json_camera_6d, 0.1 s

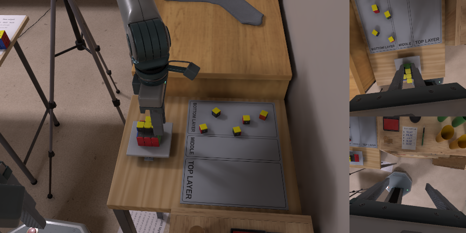R -192 186 386, 5 64 77, -17 76 -62, 128. L -38 21 836, 5 64 77, -9 77 -63, 26. Base. Camera 1603, -5 -64 -77
{"right": {"position": [-0.192, 0.186, 0.386], "rotation": [0.984, 0.100, -0.144, -0.169, 0.764, -0.623], "gripper": 0.128}, "left": {"position": [-0.038, 0.021, 0.836], "rotation": [0.995, 0.040, -0.093, -0.090, 0.769, -0.633], "gripper": 0.026}, "base": [0.000, 0.000, 0.000]}

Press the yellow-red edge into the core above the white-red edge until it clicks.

{"right": {"position": [-0.191, 0.187, 0.386], "rotation": [0.985, 0.099, -0.145, -0.168, 0.764, -0.622], "gripper": 0.128}, "left": {"position": [-0.037, 0.016, 0.830], "rotation": [0.995, 0.039, -0.095, -0.090, 0.769, -0.633], "gripper": 0.026}, "base": [0.000, 0.000, 0.000]}
